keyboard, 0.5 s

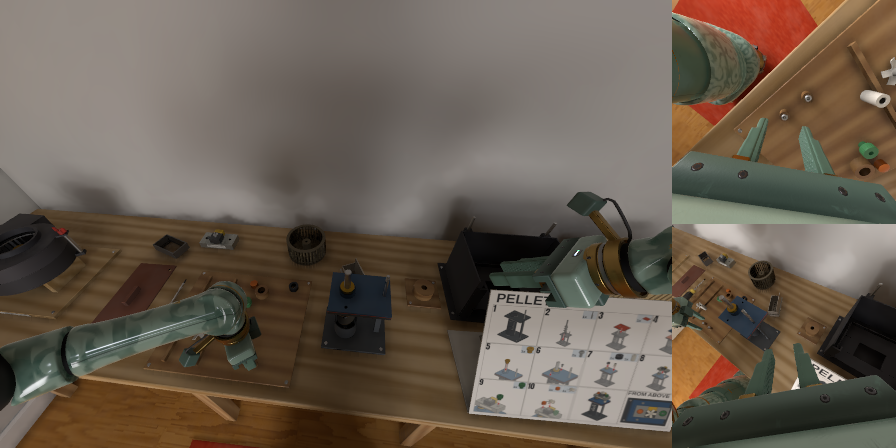R 283 350 261, -40 76 51, 79 0 62, 27. L -206 627 237, 0 100 0, -49 0 87, 44. Base. Camera 699, 0 67 74, 100 0 0

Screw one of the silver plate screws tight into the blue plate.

L> d1 f28 w1 x30
